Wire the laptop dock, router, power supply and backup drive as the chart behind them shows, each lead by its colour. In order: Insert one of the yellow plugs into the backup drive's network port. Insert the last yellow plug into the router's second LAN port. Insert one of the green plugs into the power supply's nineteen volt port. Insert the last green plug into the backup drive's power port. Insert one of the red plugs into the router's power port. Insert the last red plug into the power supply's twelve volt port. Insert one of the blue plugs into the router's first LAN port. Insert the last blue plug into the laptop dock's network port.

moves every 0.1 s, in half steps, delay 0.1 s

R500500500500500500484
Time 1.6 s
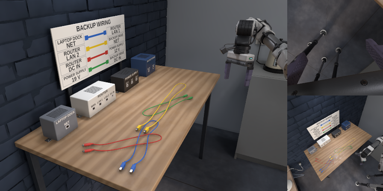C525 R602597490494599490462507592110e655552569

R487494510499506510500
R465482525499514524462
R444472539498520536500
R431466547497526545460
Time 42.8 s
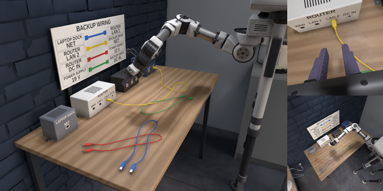C525 R474606520448581528547500588026e552543578

R500462500e500462500
R500462500e500462500
R500462500e500462500
R500472500e498466500
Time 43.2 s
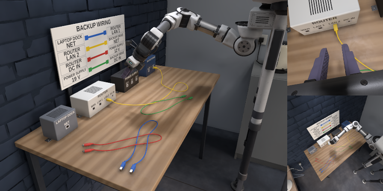C525 R474598520448581528547500588026e552537578

R500488500e496482500
Re498494500
hold
hold
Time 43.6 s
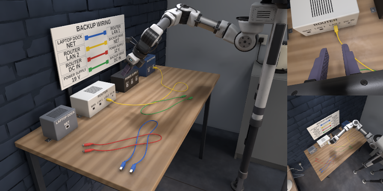C525 R474596520448581528547500588026e552532578

hold
R509504505500486500500
R522510511500468500500
R532514518500452500500
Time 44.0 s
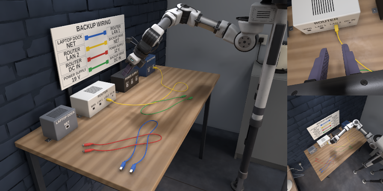C525 R476597521445580522536500593026e554532583

R541518519500440498500
R545520519500436498500
R545520521498436500500
R543520521498436500500
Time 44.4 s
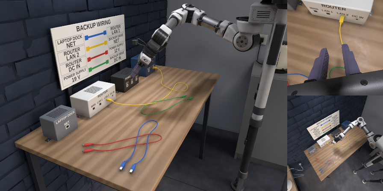C525 R484600524441581499497499600026e563534598

R543518521500434498500
R543518521500434498500
R541520521500436500500
R541520521500436500500
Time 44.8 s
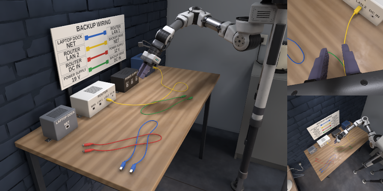C525 R495605529451581468445500584026e580540616

R541520519500434500500
R541520519500434500500
R541522521500434500500
R543522519500434500500
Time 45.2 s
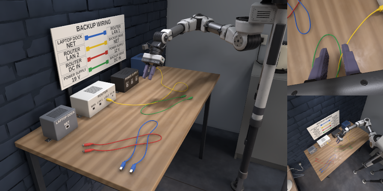C525 R503609533469581450415500553026e586550622

R543522519502434502500
R543520519502434502500
R543520521502434500500
R541522519500434500500
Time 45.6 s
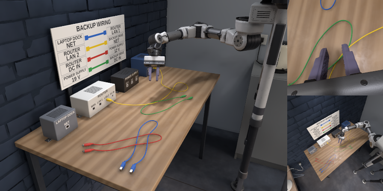C525 R512613537496581442400500507026e588563624

R541522519500434500500
R543522519502434500500
R543522519502434500500
R541524521502436502500
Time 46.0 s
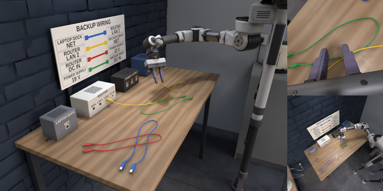C525 R522618541524581447409500458026e584569621

R541524521500436502500
R541524519500434500500
R543524519502434500500
R543524519502434500500
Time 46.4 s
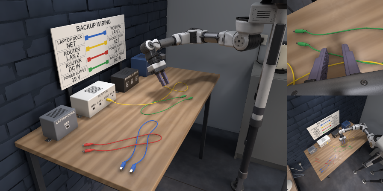C525 R531623546546582465440499420026e579571617

R541524519502436502500e476474485
R541526519500436502500e476456485
R539526521500436500500e474444483
R539526519500434500500e478460485
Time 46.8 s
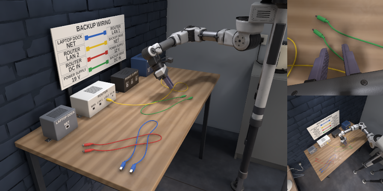C525 R540628550556582491485500401026e574566614

R536528518500436500500e480470482
R532526516500446500500e482462482
R526522513500456500500
R517516508500466502500
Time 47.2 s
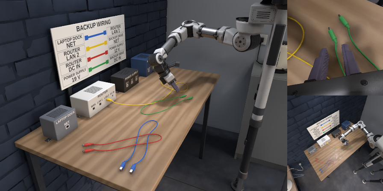C525 R547634553555582516528500404026e569558610

R511514505500478500500
R504508501500490500500
hold
hold
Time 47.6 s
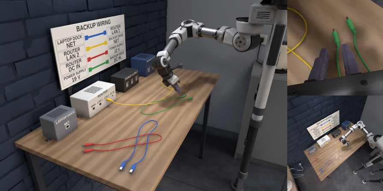C525 R549637554552582524542500409026e568557609

R508506501500498500500
R517514504500494500500
R527524507500490500500
R533530508500488500500
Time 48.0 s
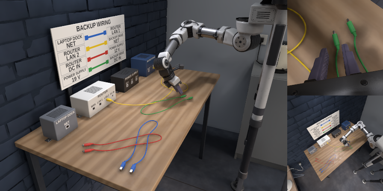C525 R552639555551582525545500411026e568558610

R527530507
R517528508
R509522505
R506518503
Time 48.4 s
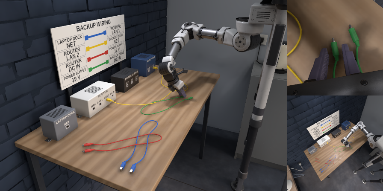C525 R557645556550582527548500413026e570560611

hold
hold
hold
R500502500500500500474
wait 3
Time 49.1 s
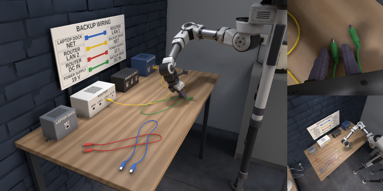C525 R557646556550582527548500413026e570561611

hold
hold
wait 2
R500486502502502502500
R500470502505508505500
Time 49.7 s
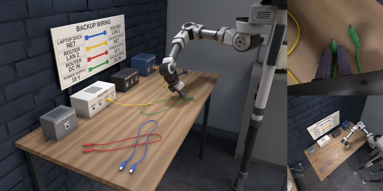C525 R557646556550582527548500413011e570561611

R498456500514526516500
R496450502523542525500
R493446507526548531500
R489448509524550531500
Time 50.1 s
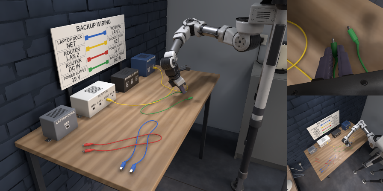C525 R556636557543586528526517405011e574551613

R485450512522552532500
R482452514522552532500
R476456519520552532500
R474460519518552532500
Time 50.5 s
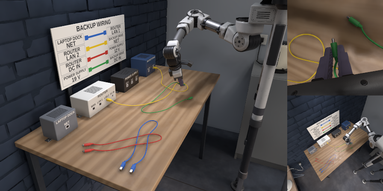C525 R553627560534590528488534407011e578542615

R471462524516554532500
R467464526514554533500e529470508
R465470529512554531500e529500519
R463474529512554531500e527508521
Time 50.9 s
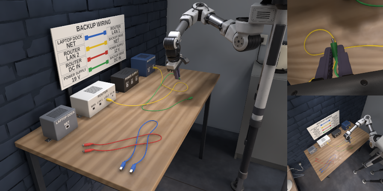C525 R547618565523593528445536425011e584533616

R461478529510554533500
R462480531510556533500
R460484531506556532500e522506513
R458490531504554532500e519528520
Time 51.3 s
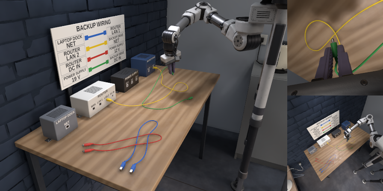C525 R539613571512595528412523458011e590532619

R458494533504554532500e518522518
R458496533502556532500
R458498531500556532500
R458502533498556532500
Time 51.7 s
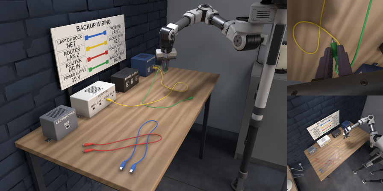C525 R529611579499596528400498504011e594536623

R458506533496556533500
R458510531494554533500
R458512531492554533500
R458514531492556531500
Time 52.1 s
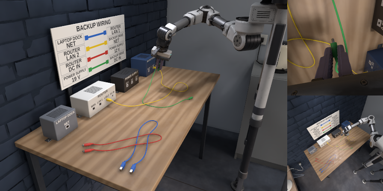C525 R521612586489595528411478540011e596538624

R459518529490556531500
R461522527488554532500
R463526527486554532500e510548513
R463528527484554532500
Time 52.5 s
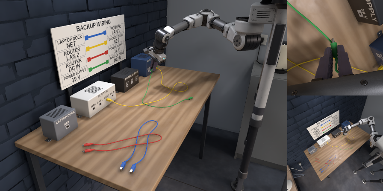C525 R512616592478593528442465574011e598545626

R465532525482552532500
R466534522482552532500
R468538522480552533500
R470540520478552531500
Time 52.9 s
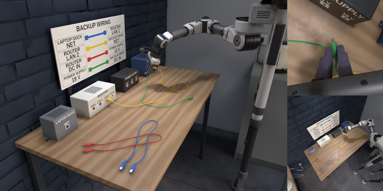C525 R503624599465590527491468594011e600560629

R474542517476550531500
R476542515476548531500e514560500
R481538510477542527500e512548499
R487532508482532520500
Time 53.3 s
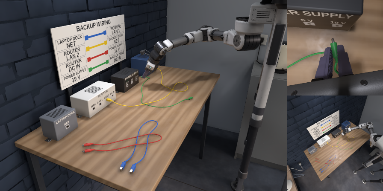C525 R498632602455585527528485595011e603570629

R493522505488522514500
R494514503491514509500
R496506500495508505500
hold
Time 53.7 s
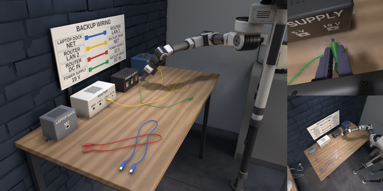C525 R496638603450583527546499589011e605578629

R500500500
hold
hold
R493500507
R486500514
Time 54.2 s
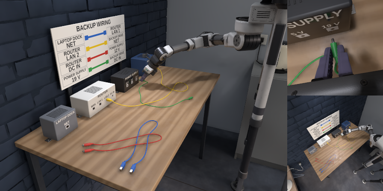C525 R496638604450583527547500588011e605579628

R484500514
R487500510
R491500505
R493500505
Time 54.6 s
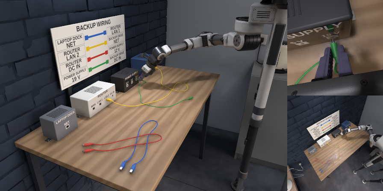C525 R493638606450583526547500588011e603579628

R492500503
R492500503
hold
hold
